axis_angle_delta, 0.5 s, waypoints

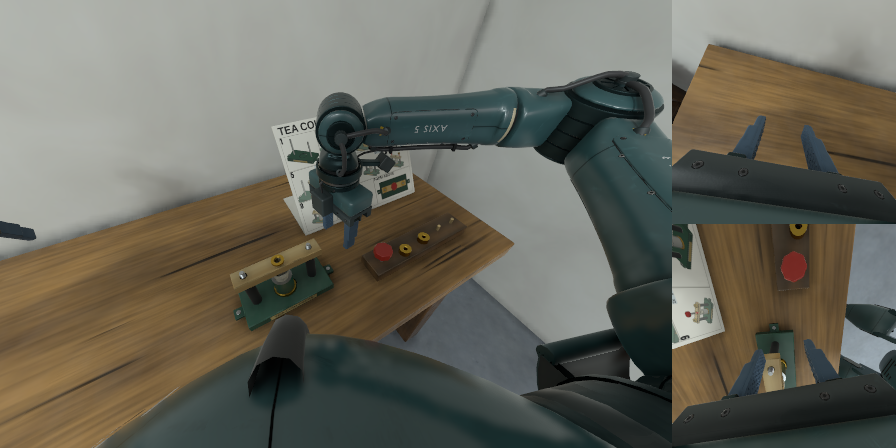R 397 -73 171, 0 0 -100, -88 -47 -1, 55. L 449 497 206, 55 19 -81, 34 -94 1, 50. Base. Head -11 46. Camera 108 -15 498, 68 -13 -72, -18 -98 0

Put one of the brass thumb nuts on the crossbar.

right position: 2.1 -17.5 -5.8; rotation: -0.02 0.01 1.00 10.1
left position: 0.0 0.0 0.0
base: 0.0 0.0 0.0
head: 0.1 0.0
